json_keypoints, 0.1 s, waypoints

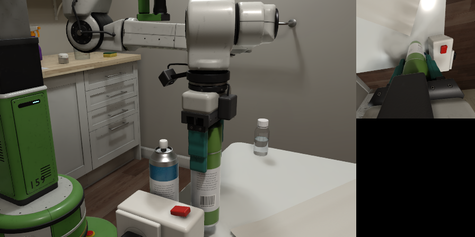R 811 -244 154, 0 0 -100, 0 -100 0, 53. Camera 1019 -712 388, -47 83 -30, 87 49 0
{"arm": {"points": [810.8, -244.3, 274.1, 811.1, -207.2, 154.2, 811.2, -280.6, 154.0]}}

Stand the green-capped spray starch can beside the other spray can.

{"arm": {"points": [808.7, -249.3, 272.9, 808.7, -217.3, 152.9, 808.7, -281.2, 152.9]}}
